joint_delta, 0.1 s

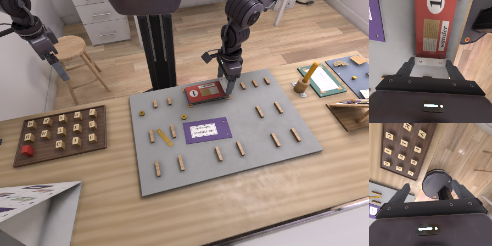R joints 149 66 -141 133 -80 18 -161, 350 -284 184, 0 0 -100, -76 -65 0, 110. L joints 108 74 -125 132 -74 -8 68, 326 282 57, 0 0 -100, -98 -21 0, 82. Torso joints 701. Base. Camera 871 122 629, -54 0 -84, 3 100 -2

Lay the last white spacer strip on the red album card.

R497496501497502501500500 L485493495489516490495495 B500500500
